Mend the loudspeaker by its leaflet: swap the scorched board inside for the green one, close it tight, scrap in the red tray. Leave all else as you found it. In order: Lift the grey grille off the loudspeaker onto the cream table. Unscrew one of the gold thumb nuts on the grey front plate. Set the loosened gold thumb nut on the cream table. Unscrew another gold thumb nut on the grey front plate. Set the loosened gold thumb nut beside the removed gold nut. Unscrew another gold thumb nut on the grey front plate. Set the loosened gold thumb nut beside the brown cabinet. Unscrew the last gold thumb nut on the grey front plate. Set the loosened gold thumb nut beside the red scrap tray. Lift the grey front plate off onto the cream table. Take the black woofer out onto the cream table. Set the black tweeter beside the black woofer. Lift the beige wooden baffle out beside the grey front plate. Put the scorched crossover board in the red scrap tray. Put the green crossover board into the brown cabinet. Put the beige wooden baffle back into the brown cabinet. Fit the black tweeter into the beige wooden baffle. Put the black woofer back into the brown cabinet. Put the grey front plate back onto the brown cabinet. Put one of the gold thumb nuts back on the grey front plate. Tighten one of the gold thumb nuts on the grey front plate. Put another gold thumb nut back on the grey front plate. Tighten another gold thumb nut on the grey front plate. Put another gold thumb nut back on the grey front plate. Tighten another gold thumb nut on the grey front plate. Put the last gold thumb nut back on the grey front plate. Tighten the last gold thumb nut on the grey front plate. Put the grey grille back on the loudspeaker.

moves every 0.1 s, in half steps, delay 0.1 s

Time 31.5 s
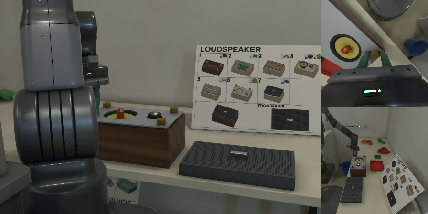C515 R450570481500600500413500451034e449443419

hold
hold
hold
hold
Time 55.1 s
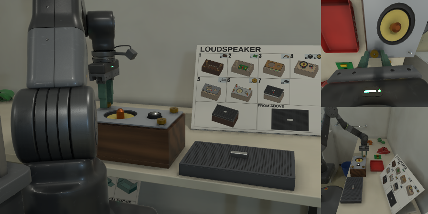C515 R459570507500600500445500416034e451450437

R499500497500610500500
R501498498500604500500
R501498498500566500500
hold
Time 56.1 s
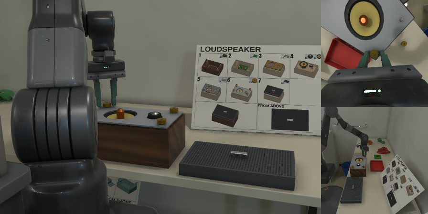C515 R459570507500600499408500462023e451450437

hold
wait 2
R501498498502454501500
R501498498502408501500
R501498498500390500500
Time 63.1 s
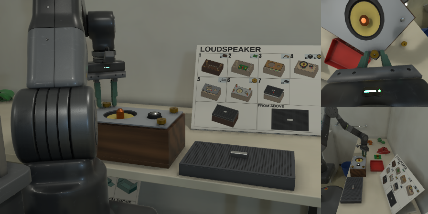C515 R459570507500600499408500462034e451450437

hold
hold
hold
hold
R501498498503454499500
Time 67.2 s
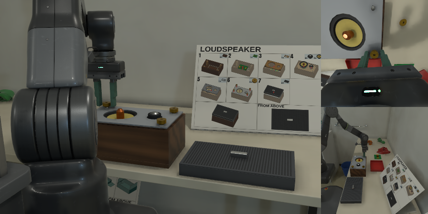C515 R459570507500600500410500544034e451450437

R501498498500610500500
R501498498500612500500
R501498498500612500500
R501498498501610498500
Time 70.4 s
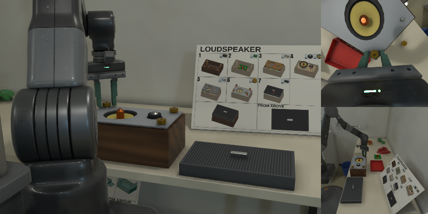C515 R459570507500600500408500462028e452450437

hold
hold
R501498498500492500500
R501498498500458500500
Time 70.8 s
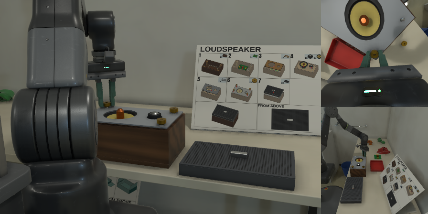C515 R459570507500600500408500460023e452450437

R501498498500420500500
R501498498500400500500
R501498498500396500500
R501498498500396500500
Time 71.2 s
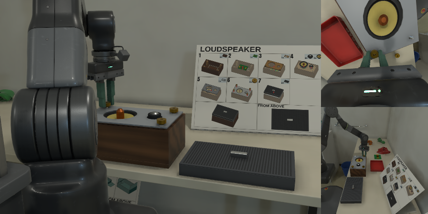C515 R459570507500600500453500412023e451450437

R501498498500396500500
R501498498500396500500
R501500498500398500500
R501500498500398500500
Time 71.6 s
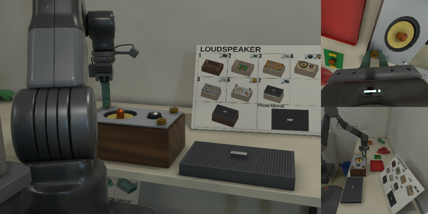C515 R459570507500600500527500404023e452450437

R501500498500396500500
R501500498500396500500
R501500498500396500500
R501500498500396500500
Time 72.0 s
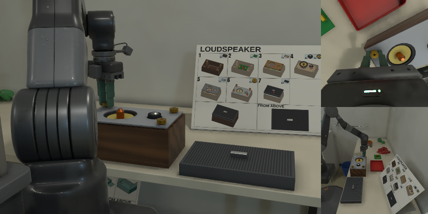C515 R459570507500600500591500459023e451450437

R501500498500396500500
R501500498500398500500
R501500498500398500500
R499500497500396500500
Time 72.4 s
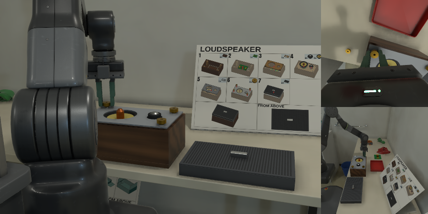C515 R459570507500600500597500524023e451450437

R499498497500402500500
R501496498500440500500
R501492498500478500500
hold
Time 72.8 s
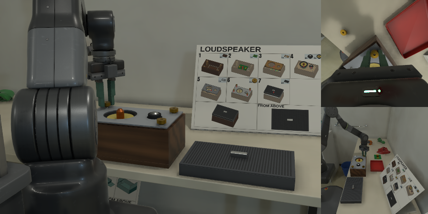C515 R459569507500600500576500565023e451450437

hold
hold
R501478498500506500500
R496460499500512500500
R482460502502522501500
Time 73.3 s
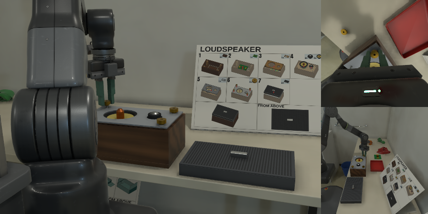C515 R459566507500600500578500563023e452449434

R465474509500530500500
R455492513500534500500
R450506514499534502500
R453520513499534502500
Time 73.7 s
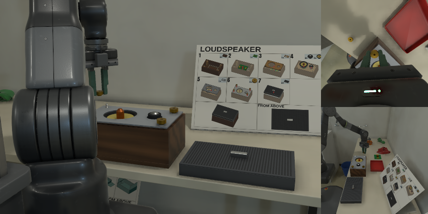C515 R451562509500600500590500544023e448449435

R459528513500534500500
R466540511502536501500
R472544507502536501500
R475546506500534500500
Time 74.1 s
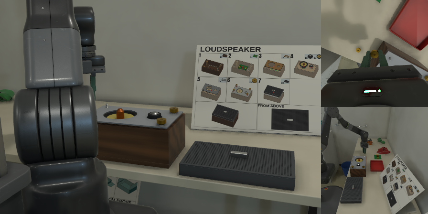C515 R442569512500600500598500519023e444453441

R475546506500534500500
R475548506502534501500
R475548506502534501500
R475546506500534500500
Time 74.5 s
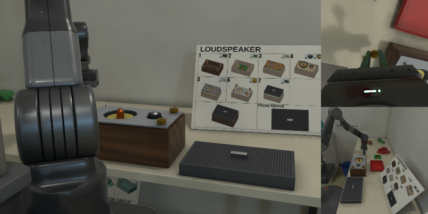C515 R436581514500600500600500490023e439458447

R476546506500534500500
R481542506502530501500
R486534503502524501500
R494518500499514502500
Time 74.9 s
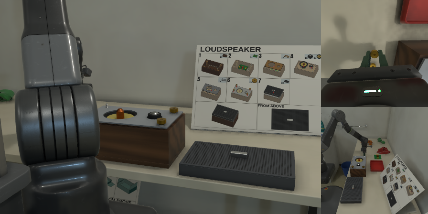C515 R432590516500600500596500471023e435464453

R499504497
hold
hold
R501512498
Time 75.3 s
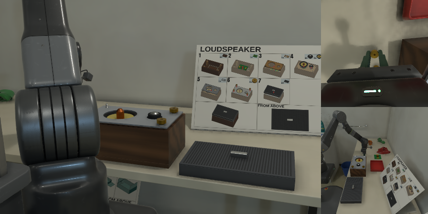C515 R431591516500600499594500467023e435464453

R501526498503500499500
R501528498
R501520496500500500514
R501510496500500500512
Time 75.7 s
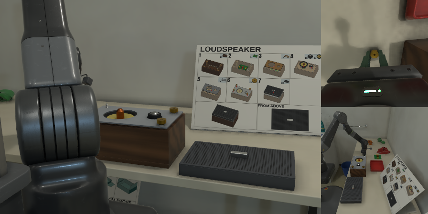C515 R431597516500600500594500467023e434467456

hold
hold
hold
hold
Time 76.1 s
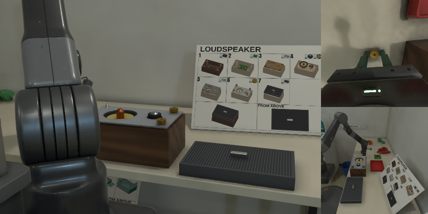C515 R431597516500600500594500467035e434467456

hold
hold
hold
R503498499
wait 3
R501472498500502500503
R503444497500506500500
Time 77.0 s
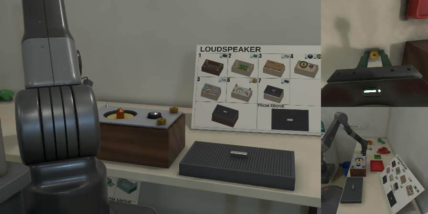C515 R431594516500600500594500466035e434466455

R513418494502518501500
R525404490500528500500
R535396485500532500500
R544400484500532500500
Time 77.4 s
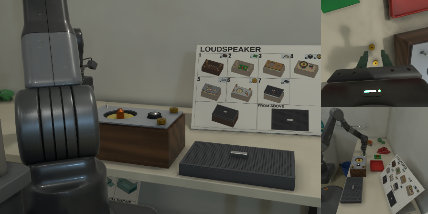C515 R436576514500600501587500450038e440456444

R559416479500532500500
R575436474500532500500
R593462468500534500500
R603482463500534500500
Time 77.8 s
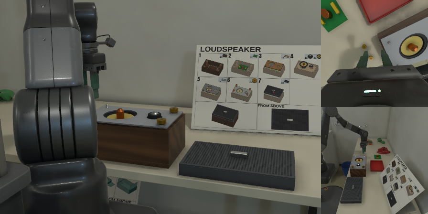C515 R454562508500600501570501428038e449449434

R605494461498532499500
R605498461498532499500
R605498463500532500500
R605496461500534500500
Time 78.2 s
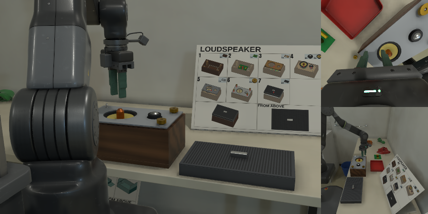C515 R477561500499600500550501414038e458446429

R605496461501534498500
R605498463501532498500
R602498465498530499500
R595498466498530499500
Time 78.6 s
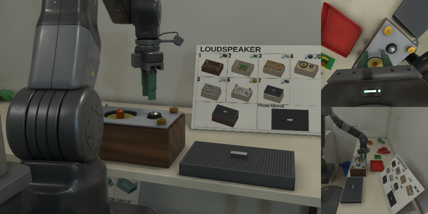C515 R496561493499600500531500405038e467445427

R574498471501524498500
R550498480501516498500
R525498490
hold
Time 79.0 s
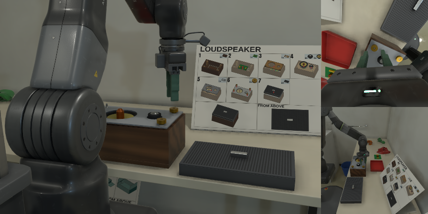C515 R508561489500600500519500402038e471446426

hold
hold
R499498497500502500500
R501502498
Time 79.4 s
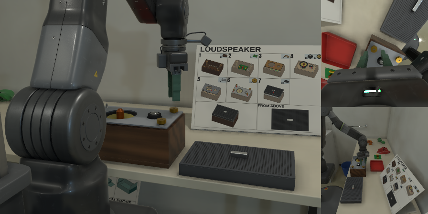C515 R508561489500600500518500402038e471446426

R500512500
R498524499
R498530499
R498530499
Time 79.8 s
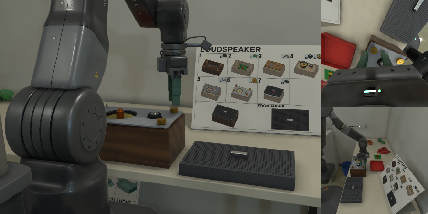C515 R508565489500600500518500402038e472447429

R500524500
R501518498
R499510497
hold
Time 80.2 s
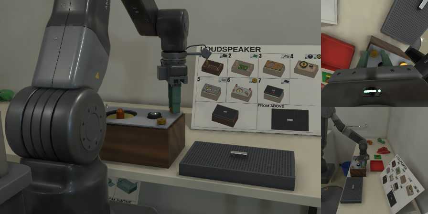C515 R508570490500600500518500402038e473448431

hold
R501498498500500500462
hold
hold
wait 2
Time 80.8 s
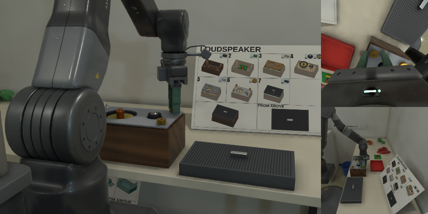C515 R508570490500600500518500402024e473448431

hold
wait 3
R499498497500456500500
R499498497500412500500
R499498497500394500500
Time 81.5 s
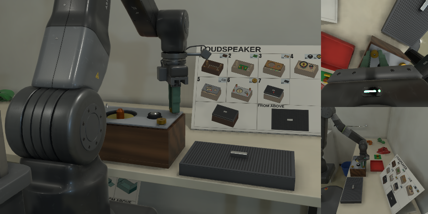C515 R508570490500600500539500408023e473448431

R499498497500392500500
R499498497500392500500
R499498496500394500500
R499498496500394500500
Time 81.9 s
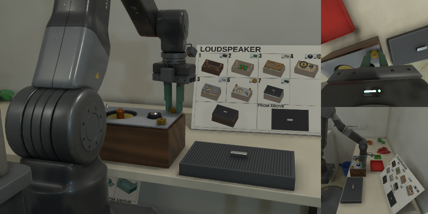C515 R508570490500600500596500472023e473448431

R499498496500394500500
R499500496500392500500
R499500496500392500500
R501500496500394500500
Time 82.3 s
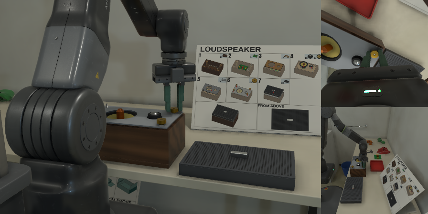C515 R508570490500600500592500540023e473448431

R501500496500394500500
R501500496501394498500
R501500496501392498500
R501500496501392498500
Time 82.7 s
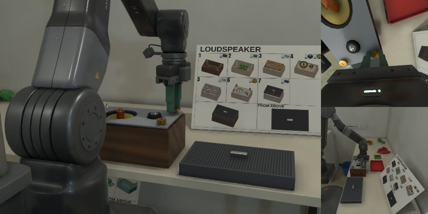C515 R508570490499600500536500593023e473448431

R501500496500394500500
R501500496500394500500
R503500499500394500500
R503500499501392498500
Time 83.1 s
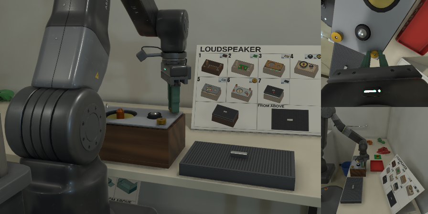C515 R508570490499600500459500591023e473448431

R503500499501400498515
R501500498500438500512
R501500498500476500500
hold
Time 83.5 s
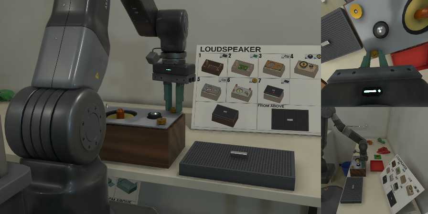C515 R508570489500600500416500554034e473448431

R501498498500508500500
R499498497500546500500
R499498497500588500500
R498498499501608498500
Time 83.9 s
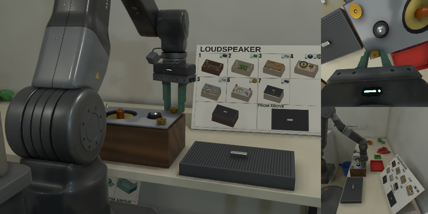C515 R508570489500600499437500578035e473448431

R500500500501610498500
R499500497500610500500
R499498497500612500500
R501498498500612500500
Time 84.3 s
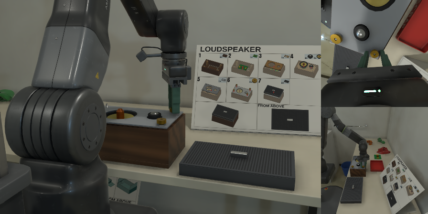C515 R508570489500600500504500600035e473448431

R500498500500610500500
R499500497500610500500
R499500497500610500500
R499498497500612500500
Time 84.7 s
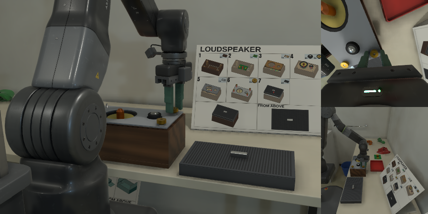C515 R508570489500600500582500557035e473448431

R500498500500612500500
R498498499500610500500
R499500497500610500500
R499498497500610500500
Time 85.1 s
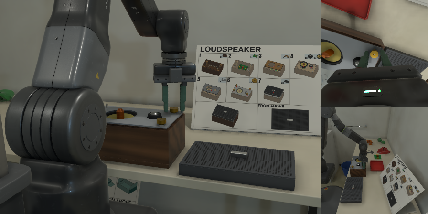C515 R508570490500600500599500488035e473448431

R501498498500612500500
R501498498500612500500
R499500497500610500500
R498500499500610500500
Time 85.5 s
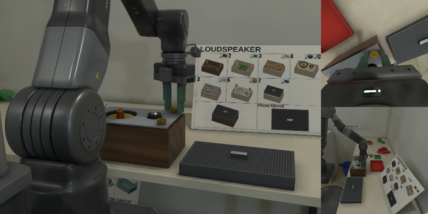C515 R508570489500600500550500414035e473448431

R498498499500610500500
R501498498500612500500
R501498498501612498500
R499500497501610498500
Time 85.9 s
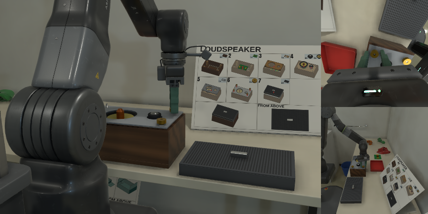C515 R508570490500600500480500402035e473448431

R499498497500610500500
R499498497500610500500
R501498498500612500500
R498500499500612500500
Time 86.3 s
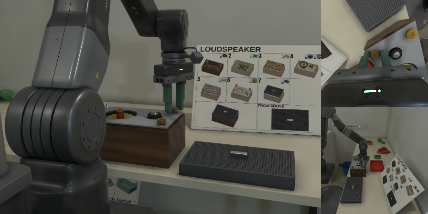C515 R508570489500600499415500447035e473448431

R499500497500604500500
R499498497501564498500
R501498498501524498500
hold
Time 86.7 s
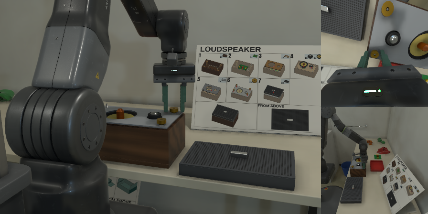C515 R508570489500600499400500504035e473448431

R500498500500500500466
R499498497
hold
hold
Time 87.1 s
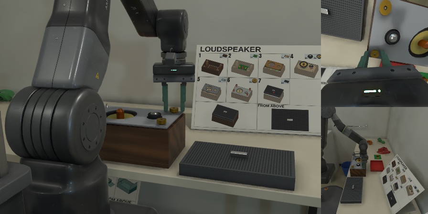C515 R508570489500600499400500505035e473448431

hold
hold
hold
hold
R500498500502454501500
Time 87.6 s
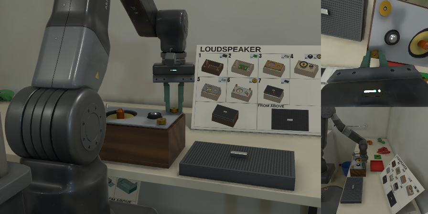C515 R508570489500600499400500505023e473448431

R500498500502408501500
R500498500500390500500
R500498500500390500500
R500498500500388500500
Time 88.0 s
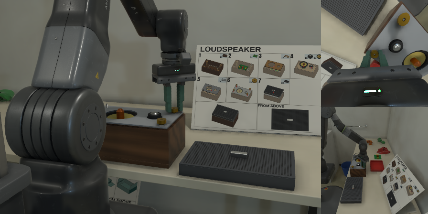C515 R508570489500600500417500445023e473448431

R498498499500388500500
R498498499500390500500
R499500497500390500500
R499500497499388502500
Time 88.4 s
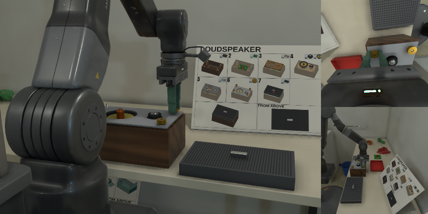C515 R508570490501600500484500401023e473448431

R499500497499388502500
R499500497500390500500
R499500497500390500500
R499500497500388500500
